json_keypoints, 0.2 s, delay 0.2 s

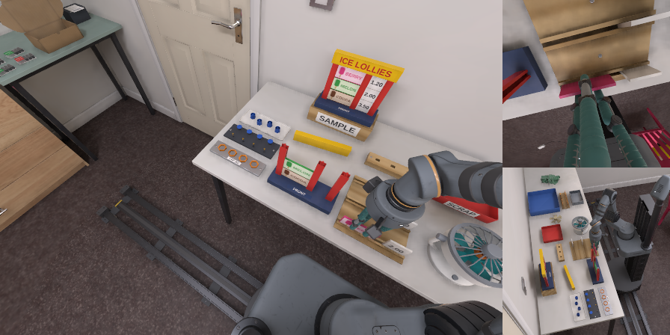R 337 31 52, 0 0 -100, 50 -87 0, 29. Base. Camera -1 206 670, 46 29 -84, 54 -84 0
{"arm": {"points": [337.6, 31.7, 171.9, 324.9, 52.4, 51.8, 349.4, 9.9, 51.9]}, "base": [0.0, 0.0, 0.000]}

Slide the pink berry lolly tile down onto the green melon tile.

{"arm": {"points": [337.7, 32.1, 169.1, 330.3, 43.9, 49.1, 344.7, 19.1, 49.2]}, "base": [0.0, -0.2, 0.000]}
